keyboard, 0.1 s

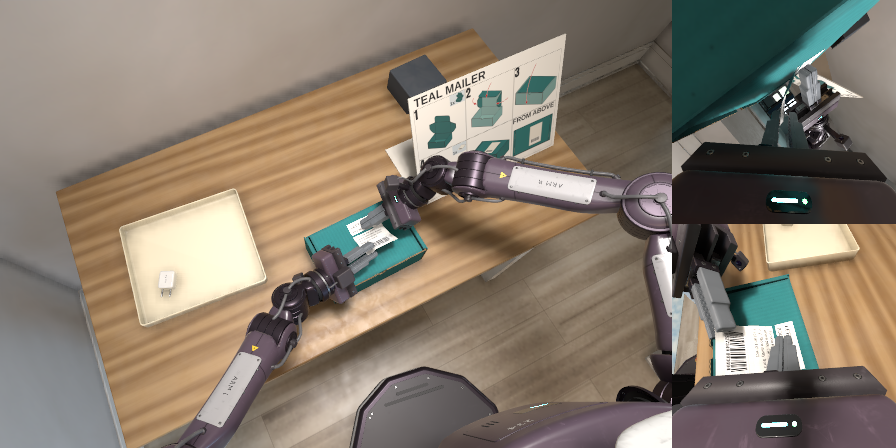R 74 924 378, -68 70 -22, -31 0 95, 0. L 76 893 301, 78 20 60, -36 -64 68, 12. Base. Camera 1025, 0 93 38, 100 0 0

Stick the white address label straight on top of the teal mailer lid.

R> z5 L> a8 r2 s6
